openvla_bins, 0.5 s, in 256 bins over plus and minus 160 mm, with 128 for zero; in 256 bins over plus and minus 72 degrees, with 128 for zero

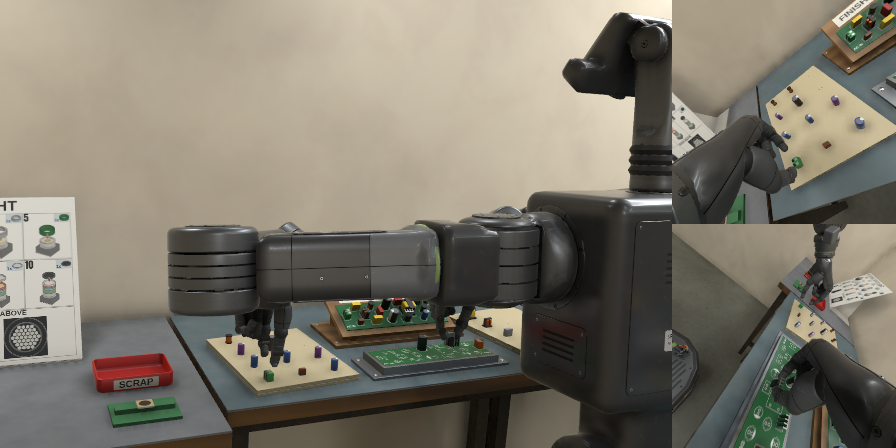R 207 198 1334, -7 98 18, -92 0 -40, 5, tips 15 31 124, 16 59 125, 7 45 63, -10 43 56, -22 42 51. L -109 213 1199, -6 98 19, 48 19 -86, 14, tips 15 -26 124, 16 -68 125, 6 -43 74, -10 -40 66, -21 -39 60. Camera 1301, 6 -98 -19

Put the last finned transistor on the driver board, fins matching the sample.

127 139 130 128 128 128 0 128 128 128 128 128 128 128 128 128 128 128 128 128 128 128 127 147 132 128 128 128 38 128 128 128 128 128 128 128 128 128 128 128 128 128 128 128
